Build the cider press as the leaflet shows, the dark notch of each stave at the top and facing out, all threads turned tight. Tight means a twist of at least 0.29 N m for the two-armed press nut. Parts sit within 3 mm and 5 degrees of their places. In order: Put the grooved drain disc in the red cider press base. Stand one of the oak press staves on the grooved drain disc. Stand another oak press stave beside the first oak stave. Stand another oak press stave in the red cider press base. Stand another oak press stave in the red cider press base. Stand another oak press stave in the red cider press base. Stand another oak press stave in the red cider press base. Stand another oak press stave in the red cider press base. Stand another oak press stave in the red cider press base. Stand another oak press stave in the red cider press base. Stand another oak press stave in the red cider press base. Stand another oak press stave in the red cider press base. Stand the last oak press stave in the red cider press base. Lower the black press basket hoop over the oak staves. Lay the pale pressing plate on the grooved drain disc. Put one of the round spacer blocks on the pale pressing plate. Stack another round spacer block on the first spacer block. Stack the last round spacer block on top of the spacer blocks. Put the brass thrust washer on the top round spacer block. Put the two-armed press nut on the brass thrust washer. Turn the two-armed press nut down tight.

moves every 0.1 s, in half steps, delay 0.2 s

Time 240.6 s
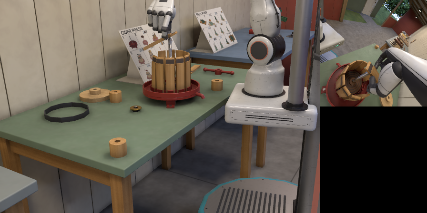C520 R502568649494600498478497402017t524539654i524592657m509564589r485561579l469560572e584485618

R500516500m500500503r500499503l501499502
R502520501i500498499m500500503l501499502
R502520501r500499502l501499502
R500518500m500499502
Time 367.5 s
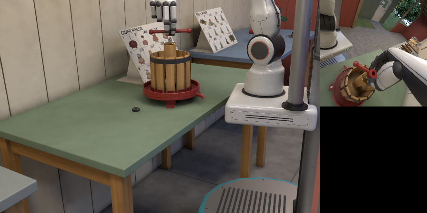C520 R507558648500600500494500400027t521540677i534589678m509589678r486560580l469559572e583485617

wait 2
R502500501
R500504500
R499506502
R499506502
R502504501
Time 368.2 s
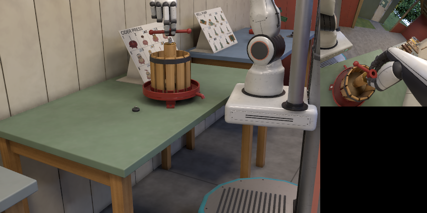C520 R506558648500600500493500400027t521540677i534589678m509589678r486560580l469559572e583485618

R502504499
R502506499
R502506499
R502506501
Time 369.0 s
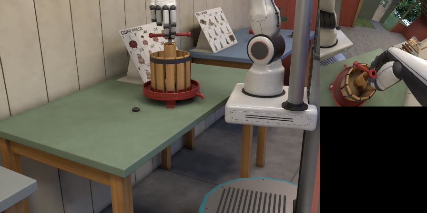C520 R506562648500600500493500400027t521540677i534588678m509589678r486560580l469559572e583485618

hold
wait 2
R502498501500516500500
R502500501500530500500
R502500499500534500500
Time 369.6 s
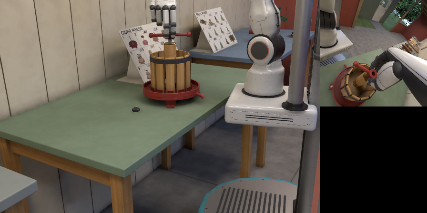C520 R506562648500600500492500400027t521540677i534588678m509589678r486560580l469559572e583485618

R501500498500534500500
R501500498500534500500
R501498498499534502500
R502498499501534502500
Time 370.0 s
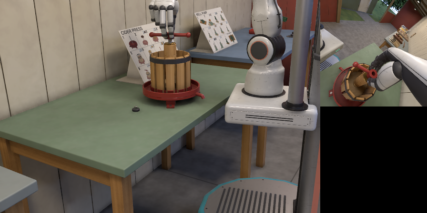C520 R506562648500600500467500406027t521540677i534588678m509589678r486560580l469559572e588484615

R501500498502536501500
R501500498500534500500t504526492r500501499
R501498498499534502500
R501498498501534502500
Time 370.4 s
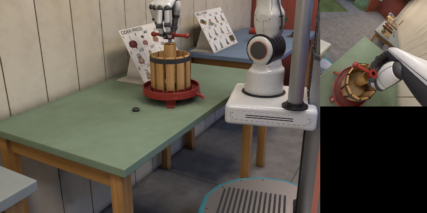C520 R506562648500600500443500418027t520540677i534588678m509589678r486560580l469559572e594483610

R501500498502534501500
R501500498500534500500
R501500498500536500500
R501498498502534501500
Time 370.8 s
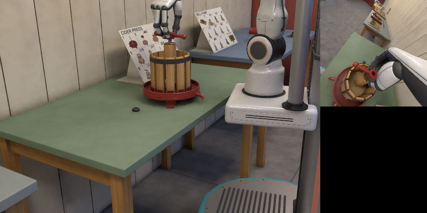C520 R506562648500600500424500435027t521540677i534588678m509589678r486561579l469559572e600483604

R501500498502532501500
R501500498501520502500
hold
R500498500500500500500
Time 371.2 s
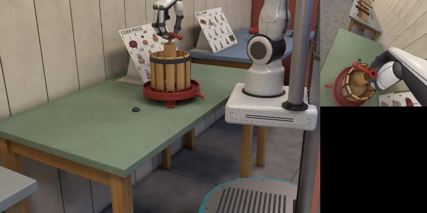C520 R506562648500600500411500455027t521540677i534588678m509589678r486561579l469559572e606484598

hold
hold
R501496498
R501494498
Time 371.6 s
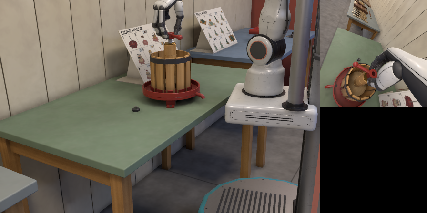C520 R506562648500600500410500456027t521540677i534588678m509589678r486561579l469559572e607484597

R501492498t505526492
R501488498
R501486498
R501486498
hold
hold
R501486498
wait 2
R501488498t502513497i499494498m500494498
R501490498t499500500i500499500m500499500
R501492498t500499500i500501500m500501500
Rt500499500i500502500m500502500
Rt500499500i500503500m500502500
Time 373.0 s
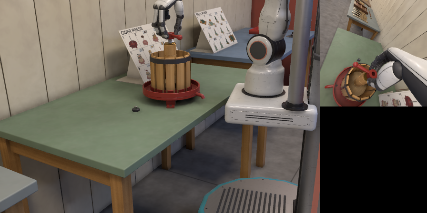C520 R506561648500600500410500456029t521539677i534588678m509589678r486561579l469559572e607484597

Rt500498500i500503500m500503500
R500498500t500493500i500510500m500508500r500498505l501498505
R500496500t501490499i500512499m500511499l500498504
Rt501494500i500510500r500498510l501497508
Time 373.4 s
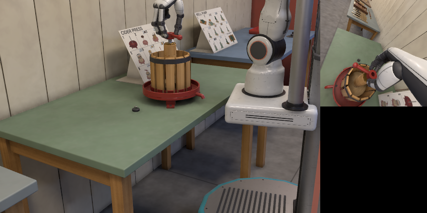C520 R506560648500600500410500456034t521536677i534591678m509592678r486561579l469559572e607484597

R502498501t500499500m500505500r500498507l501499505
Rr500500505
Rr500500503l500500502
R500498500r500500503l500500502
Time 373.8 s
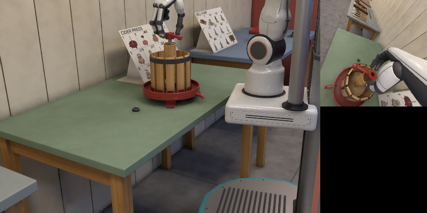C520 R506560648500600500410500456053t521528677i534603678m509603678r486558589l469556580e607484597

R499488502l500500502
R501478502502500501500r500499502l501500503
R502470501
R500466500r500500501
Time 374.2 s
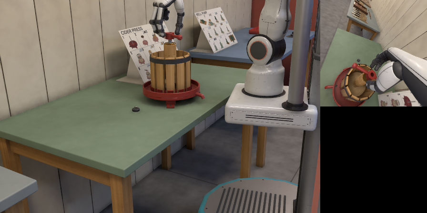C520 R506558648500600500410500456052t521530677i534603678m509603678r486558592l469556582e607484597

R500466500
R502468501
R502482501
hold
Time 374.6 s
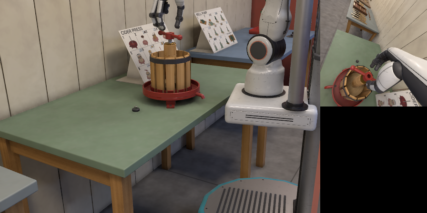C520 R506551648499600501410500456052t521530677i534603678m509603678r486557594l470556584e608484596

R500500500
hold
Rt501500500
Rt522509500i501515501m500507502r500499502
Rt557536490i502547494m500537505r499500524l500498509
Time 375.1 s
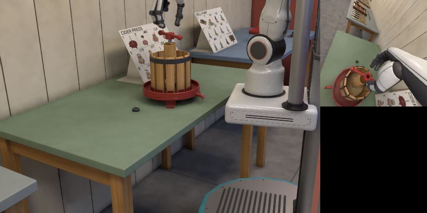C520 R506550648499600501410500456052t521530677i534603678m509603678r486557594l470556584e608484596

Rt572565468i503575480m499572496r494538569l495510541
Rt552586445i502579463m498592475r489611566l482558562
Rt503587436i501548472m497577461r490639523l471610532
Rt481558455i500520483m498543469r495604483l476601500
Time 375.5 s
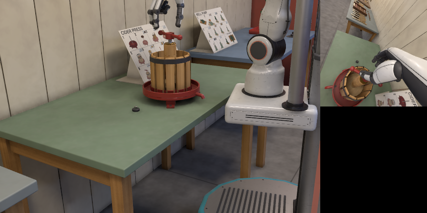C520 R506550648499600500410500456063t576561669i536649674m509641683r485558624l472555598e608484596

Rt486524482i500506493m499510491l490552484
Rt496500502i495489510m500487512r500511490l497511492
Rt499479515i487447533m499430533r501472517l499493506
Rt485460519i488400538m500371504r505406520l509452517
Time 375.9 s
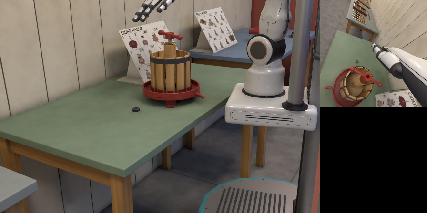C520 R506550648499600500410500456040t582646606i537698644m506716647r476696648l442664631e608484596

Rt467443511i494388520m502371455r509366475l523402494
Rt456439494i499424502m504419433r509396434l525403452
Rt466457490i501464495r505453434l510442438
Rt479479494i499490497l507487459
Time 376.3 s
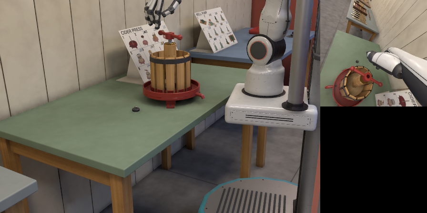C520 R506550648500600501410500456000t567609626i524606683m506587658r481603665l458613648e608484596

Rt490493496i500493498m500499491r500499491l505500491
R500498500t496498498r500500494l501501497
R500484500t498498498
R498470501498498499500t498499498l500501497
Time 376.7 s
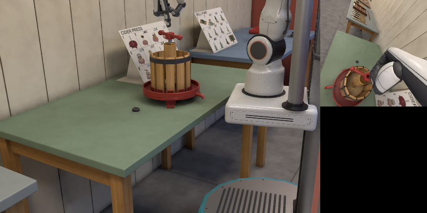C520 R506550648499600501410500456000t533565617i524571678m509562611r486557599l468554587e608484596

R491468504498494501500
R479480507495488503500
R463504512490478505500
R450530515487472509500
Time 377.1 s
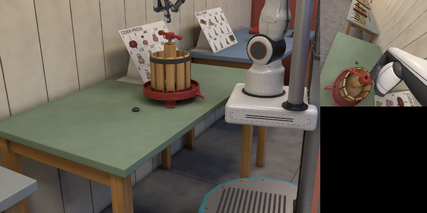C520 R505545648499600500411499454000t530563614i524568677m509562606r486557594l468555585e607484598

R452550515487474511500
R466554509489482509500
R484550504494490505500
R496544501
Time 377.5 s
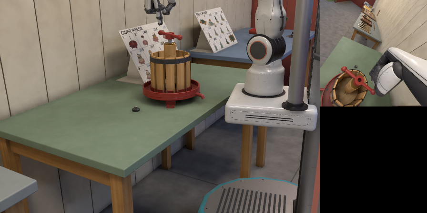C520 R495550651494599492421490439000t530563614i524568677m509562606r486557594l468555585e595483609

R500536500499500502500
R502530499
R502516499
R502504499
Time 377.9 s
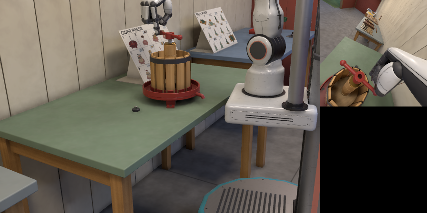C520 R493560651493599489424487436000t530563614i524568677m509562606r486557594l468555585e591484613

hold
hold
R504498514
R509498528
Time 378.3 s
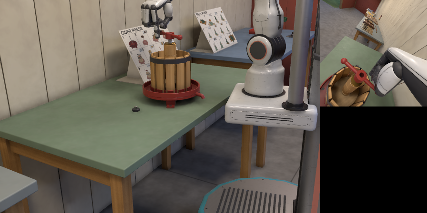C520 R493562651492599489424487436000t530563614i524568677m509562606r486557594l468555585e591484613

R521498542
R537500546
R559500540
R576502526
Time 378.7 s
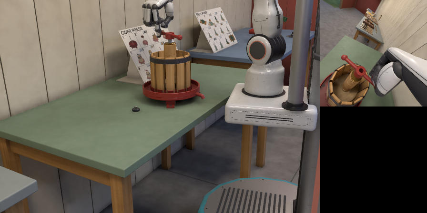C520 R495562656492599489424487436000t530563614i524568677m509562606r486557594l468555585e590484614

R583500501i500497499
R577500472
R562500443i500498499
R540500426
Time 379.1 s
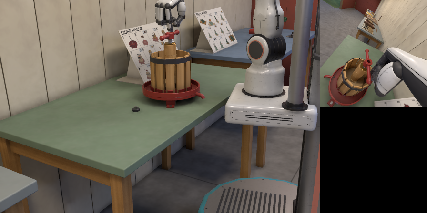C520 R510562662491599488424486436000t530563614i524569677m509562606r486557594l468555585e594483611

R509500417
R482500420
R452500434i500502501
R432500453
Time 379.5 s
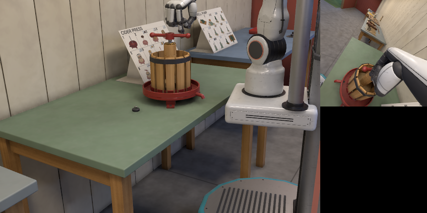C520 R518563647492599490424487436000t530563614i525566676m509562606r486557594l468555585e604484597

R420500483
R418500512
R427500543i499500500
R446500564
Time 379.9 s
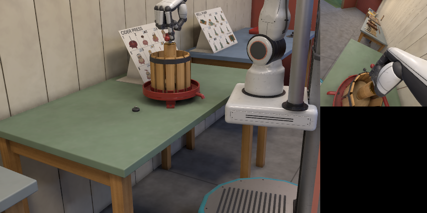C520 R506563637493599490424488436000t530563614i525566676m509562606r486557594l468555585e604484600

R473500580i499501500
R501500584
R533500574
R557500560i499503501
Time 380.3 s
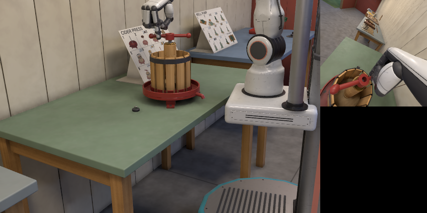C520 R494563647493599488424487436000t530563614i525567677m509562606r486557594l468555585e592484612

R577500535
R584500506
R579500473
R565500448i500499500
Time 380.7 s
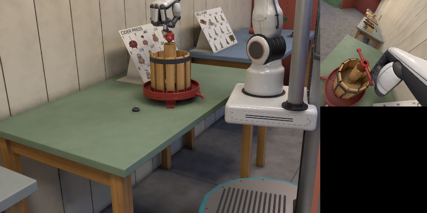C520 R505563662491599488424486436000t530563614i524568677m509562606r486557594l468555585e592484614

R542500427
R518502418i500499500
R484500420i500499500
R458500430
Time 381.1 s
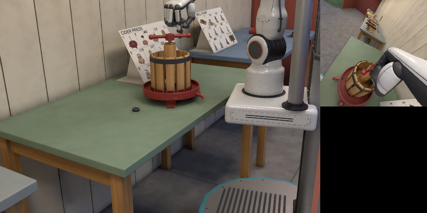C520 R518563652491599489424486436000t530563614i524568677m509562606r486557594l468555585e601483601

R435500450i500501500
R419500477
R418500510i499503501
R423500536i499503501
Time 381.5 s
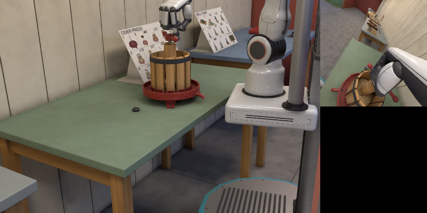C520 R511564638493599490424488436000t530563614i525565676m509562606r486557594l468555585e606484597

R445500561i499503501
R466500580i500501500
R500500585i499502501
R529500581i499503501
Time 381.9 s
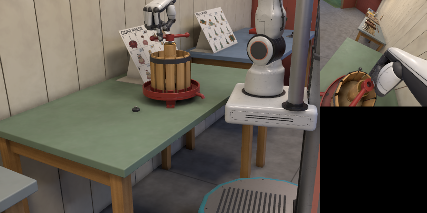C520 R495564644494599489425488436000t530563614i524568677m509562606r486557594l468555585e595483609

R555500562
R572500538i500498499
R583500507i501493498
R583500480
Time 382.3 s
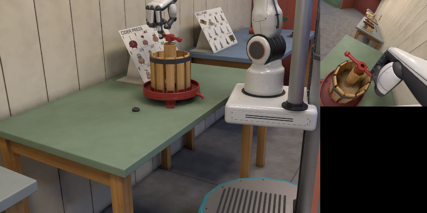C520 R500564660492599488424486436000t530563614i523573678m509562606r486557594l468555585e590484615

R568500451i501494498
R547500430
R518500418
R488500418i500501500
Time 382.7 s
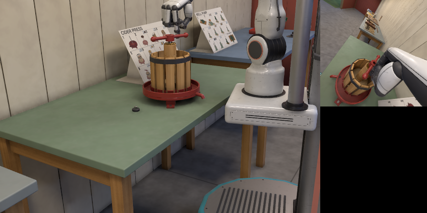C520 R516564657491599489424486436000t530563614i525567676m509562606r486557594l468555585e598483605

R460502428
R438502447
R422500475
R418500503i500501500
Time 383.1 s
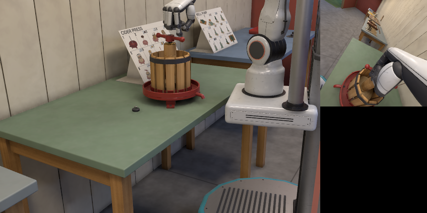C520 R515565640493599490424488436000t530563614i525564675m509562606r486557594l468555585e606484596

R425500535
R437500559
R466500575
R493500583
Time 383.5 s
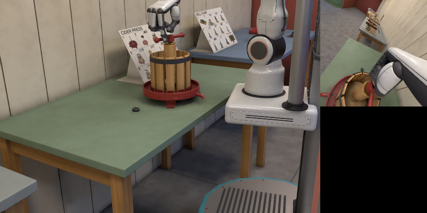C520 R498565640494599489425488435000t530563614i525564675m509562606r486557594l468555585e598483605

R525500578i500499500
R549500566i500497499
R562500543i501490496
R561500520i501493497
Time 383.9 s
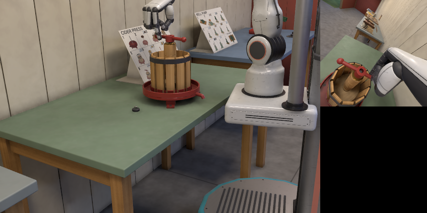C520 R496565657493599488425487436000t530563614i525566676m509562606r486557594l468555585e590484615

R549500502i501493497
R537500496i500497499
R520500495i500501501
Ri499503501
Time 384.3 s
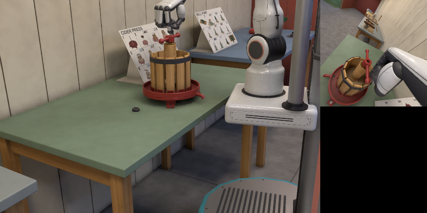C520 R508565663491599488424486436000t530563614i526559673m509562606r486557594l468555585e593484613

Ri499504502
Ri499504501
R502498499i499504502
R512498495i499504502
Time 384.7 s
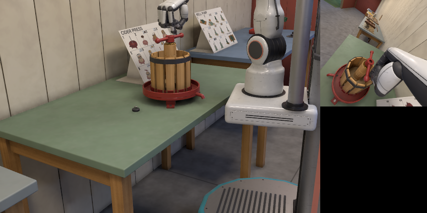C520 R511565662492599489424487436000t530563614i526561674m509562606r486557594l468555585e594484612

R522500488i499505502
R533500474i500502501
R539500459i500502501
R532500440
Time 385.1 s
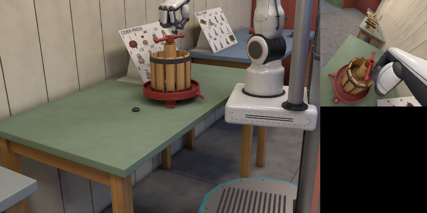C520 R513565661492599489424487436000t530563614i525566676m509562606r486557594l468555585e595483610

R517500428
R494500426
R472500431i499503501
R450500444
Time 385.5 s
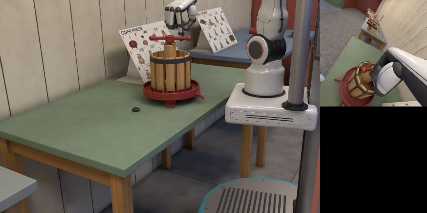C520 R519566651492599489424487436000t530563614i525567676m509562606r486557594l468555585e603484599

R434498462
R424500488i499503501
R425500516
R434500541
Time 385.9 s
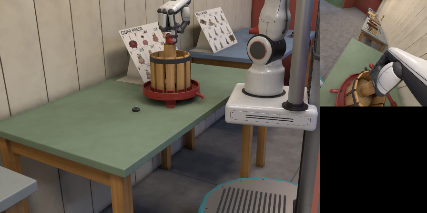C520 R509566637493599489424488436000t530563614i524568677m509562606r486557594l468555585e605484598

R450500558
R471500573
R494500577i500499500
R523500573
